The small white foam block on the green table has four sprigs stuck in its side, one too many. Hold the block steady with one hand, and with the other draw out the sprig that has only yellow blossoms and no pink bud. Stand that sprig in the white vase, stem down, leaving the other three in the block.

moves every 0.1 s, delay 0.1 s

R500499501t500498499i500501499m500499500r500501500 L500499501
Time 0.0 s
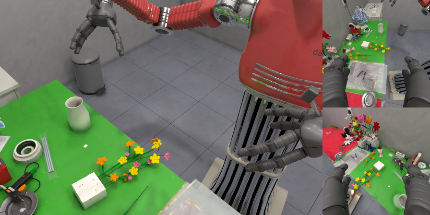C543 R446615438492558419401501510126t518426647i518574647m482574647r482426647e500633526 L549610343434563541558507581126t518574647i518426647m482426647r482574647e649628323

Rt500485493i500513494m500498500r500502500
Rt500485492i500513493m500486504r500514504
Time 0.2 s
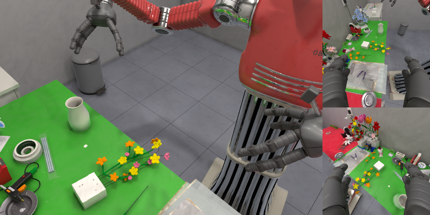C543 R446615438492558419401501510126t518422645i518576646m482573647r482427647e500633526 L549610343434563541558507581126t518574647i518426647m482426647r482574647e649628323

Ri500512494m500486504r500514504
Ri500507496m500486504r500514504
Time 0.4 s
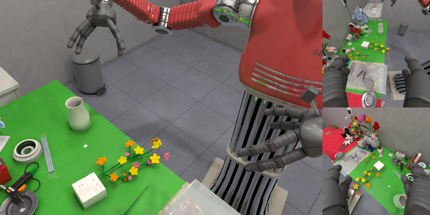C543 R446615438492558419401501510126t518412639i518585641m482564650r482436650e500633526 L549610343434563541558507581126t518574647i518426647m482426647r482574647e649628323

Rm500486503r500514503
Rm500486502r500514502
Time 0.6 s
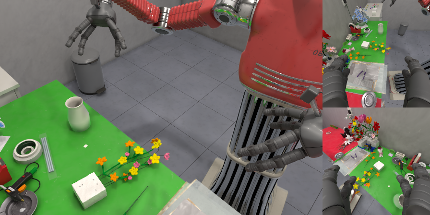C543 R446615438492558419401501510126t518411639i518589639m482557651r482443651e500633526 L549610343434563541558507581126t518574647i518426647m482426647r482574647e649628323

Rm500485502r500515502
Rm500485501r500515501
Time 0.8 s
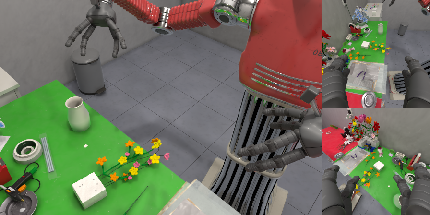C543 R446615438492558419401501510126t518411639i518589639m482548653r482452653e500633526 L549610343434563541558507581126t518574647i518426647m482426647r482574647e649628323

Rm500486500r500514500
Rm500486500r500514500
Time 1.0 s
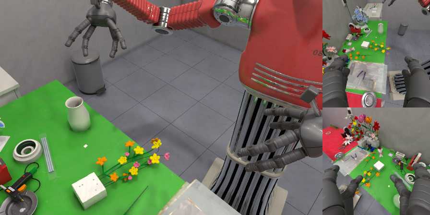C543 R446615438492558419401501510126t518411639i518589639m482539653r482461653e500633526 L549610343434563541558507581126t518574647i518426647m482426647r482574647e648628323

Rm500486499r500514499
Rm500487498r500513498
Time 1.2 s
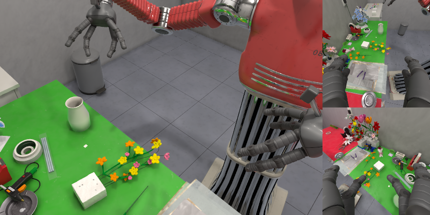C543 R446615438492558419401501510126t518411639i518589639m482531653r482469653e500633526 L549610343434563541558507581126t518574647i518426647m482426647r482574647e648628323

Rt500499500
Rm500494498r500506498
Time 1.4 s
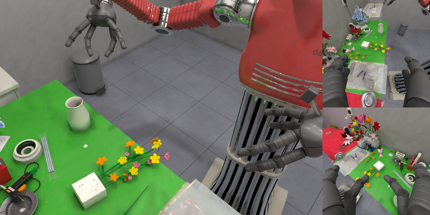C543 R446615438492558419401501510126t518411639i518589639m482524651r482476651e500633526 L549610343434563541558507581126t518574647i518426647m482426647r482574647e648628323

R501498500m500495498r500505498
R501497501t500498499m500495498r500505498
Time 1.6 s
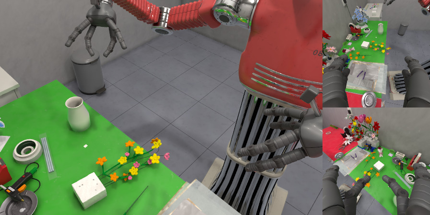C543 R446615438492558419401501510126t518410639i518589639m482521650r482479650e500633526 L549610343434563541558507581126t518574647i518426647m482426647r482574647e648628323

Rm500495498r500505498
Rt500498499m500496498r500504498
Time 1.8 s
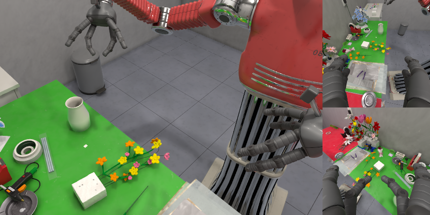C543 R446615439492558419401501510126t518408638i518589639m482518649r482482649e500633526 L549610343434563541558507581126t518574647i518426647m482426647r482574647e648628323

Rm500496498r500504498
Rt500499499
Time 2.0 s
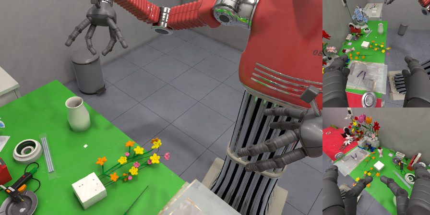C543 R446615439492558419401501510126t518407637i518589639m482516648r482484648e500633526 L549610343434563541558507581126t518574647i518426647m482426647r482574647e648628323

hold
Le512487494
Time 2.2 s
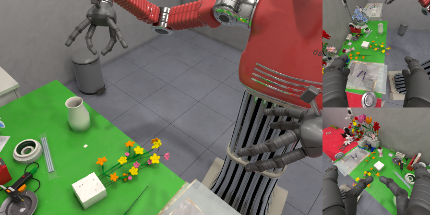C543 R446615439492558419401501510126t518407637i518589639m482515647r482485647e500633526 L549610343434563541558507581126t518574647i518426647m482426647r482574647e648628323

Le522475489
Rt500499500 Le525468487
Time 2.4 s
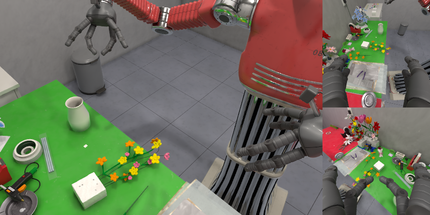C543 R446615438492558419401501510126t518407637i518589639m482515647r482485647e500633526 L549610343434563541558507581126t518574647i518426647m482426647r482574647e653623321

Le522470490
Le521467491
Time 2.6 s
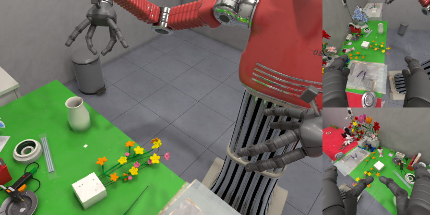C543 R446615439492558419401501510126t518406636i518589639m482515647r482485647e499633526 L549610343435563541558507581126t518574647i518426647m482426647r482574647e657617319

Rt500501501 Le519467493
Le517469495
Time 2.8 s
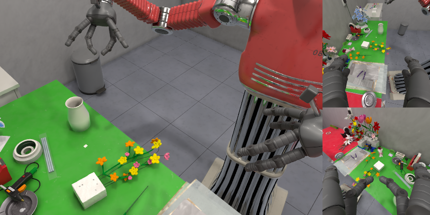C543 R446615439492558419401501510126t518406637i518589639m482515647r482485647e499633526 L549611343434563541558507581126t518574647i518426647m482426647r482574647e661610317

Le514469496
Le513467497
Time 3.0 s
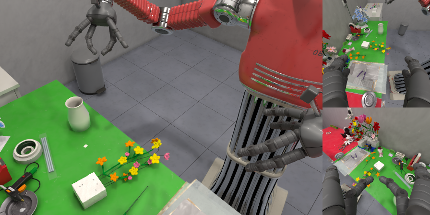C543 R446615438492558419401501510126t518407637i518589639m482515647r482485647e499633526 L549610343434563541558507581126t518574647i518426647m482426647r482574647e664603316

Le511470499
Le509470500
